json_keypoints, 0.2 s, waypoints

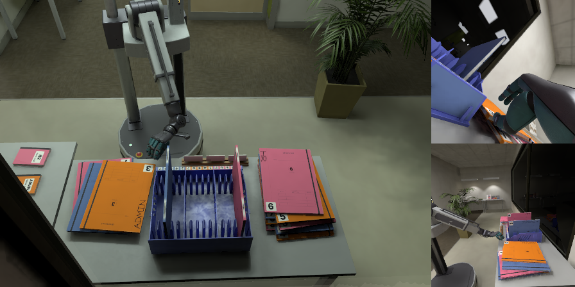R 698 -52 81, 65 -52 -56, 44 -35 83, 26, tips 15 27 122, 21 68 123, 4 68 123, -13 69 119, -28 72 108. Base. Camera 1728 -41 1359, -63 17 -76, 22 97 3
{"arm": {"points": [620.4, 10.6, 147.4, 688.0, -44.0, 61.4, 708.1, -60.0, 99.9], "thumb": [15.0, 26.8, 121.8], "index": [21.1, 67.8, 123.3], "middle": [3.8, 68.2, 122.9], "ring": [-12.6, 69.0, 118.9], "little": [-27.9, 72.3, 107.9]}, "base": [0.0, 0.0, 0.000]}

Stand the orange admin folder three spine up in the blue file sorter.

{"arm": {"points": [636.2, -0.3, 117.7, 703.9, -54.8, 31.9, 723.9, -70.7, 70.0], "thumb": [15.1, 26.7, 121.8], "little": [-28.0, 71.9, 108.1]}, "base": [-0.2, -0.2, 0.000]}
